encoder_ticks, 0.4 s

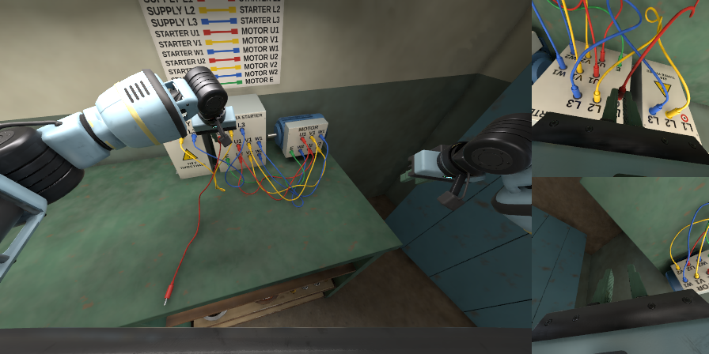R joints 64 63 -26 121 56 -97 50, 502 -389 1007, 48 -11 -87, 22 97 0, 26. L joints 112 24 -82 79 60 -86 69, 672 151 1023, 48 12 -87, -26 97 -1, 10. Torso joints 436. Base. Head 0 46. Camera 178 0 1348, 70 0 -72, 0 -100 0
2773,2765,1749,3430,2685,942,2622,26,3321,2318,1117,2946,2726,1070,2837,10,436,0,0,2048,2048,2570

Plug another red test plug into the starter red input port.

2774,2765,1749,3430,2685,942,2623,26,3323,2306,1112,2910,2729,1086,2818,0,436,0,0,2048,2048,2570
